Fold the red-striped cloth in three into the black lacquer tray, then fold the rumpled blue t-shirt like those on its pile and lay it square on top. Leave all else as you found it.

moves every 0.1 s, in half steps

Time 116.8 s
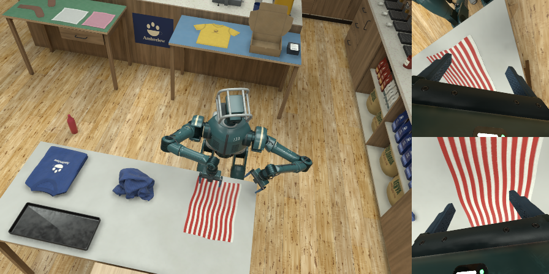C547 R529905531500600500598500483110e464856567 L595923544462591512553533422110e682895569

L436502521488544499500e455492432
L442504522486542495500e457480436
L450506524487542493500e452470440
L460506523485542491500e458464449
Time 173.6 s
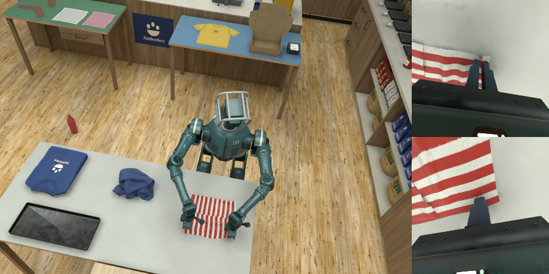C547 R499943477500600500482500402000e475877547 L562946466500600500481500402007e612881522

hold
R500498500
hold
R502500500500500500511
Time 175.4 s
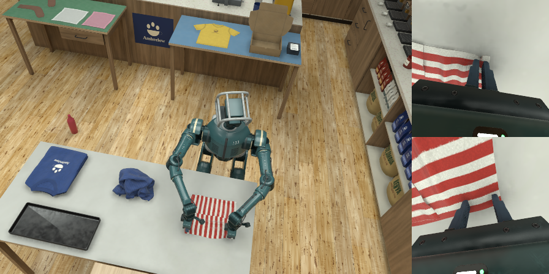C547 R499945478500600500482500402046e474878548 L562946466500600500481500402007e612881522

R500506498
hold
hold
R500506500500500500496
hold
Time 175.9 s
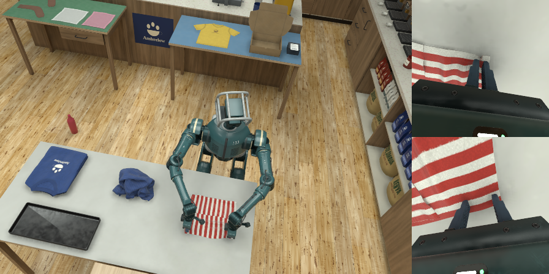C547 R499945478500600500482500402046e474878547 L562946466500600500481500402007e612882522

R500506500
hold
R500506500500500500496
hold
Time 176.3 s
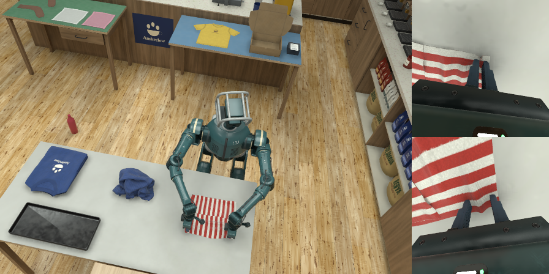C547 R500945478500600500481500402038e474878548 L562946466500600500481500402007e612882522

R500506500
hold
R500506502500500500496
hold
hold
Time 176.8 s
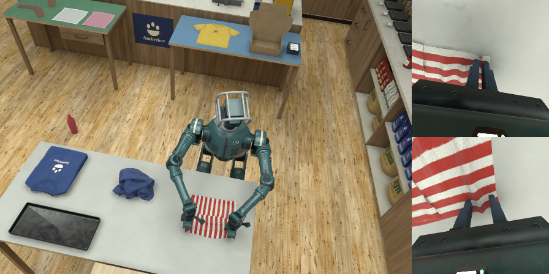C547 R500945478500600500481500402034e474878548 L562946466500600500481500402007e612882522

hold
R500506502500500500496
hold
hold
hold
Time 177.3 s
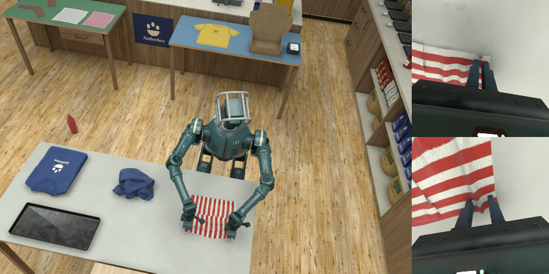C547 R500945479500600500481500402030e473877548 L562946466500600500481500402007e612882522

R500506502500500500497
hold
hold
R500506502
hold
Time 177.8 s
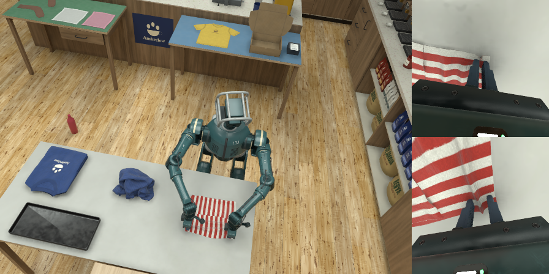C547 R500945479500600500481500402027e473877548 L562946466500600500481500402007e612882522

hold
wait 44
R500506502500500500496
hold
hold
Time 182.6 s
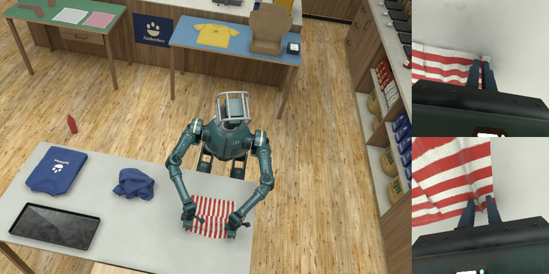C547 R500945479500600499481499402023e473877548 L562946466500600500481500402007e612882522

hold
R500506500502500500496
R500506502
hold
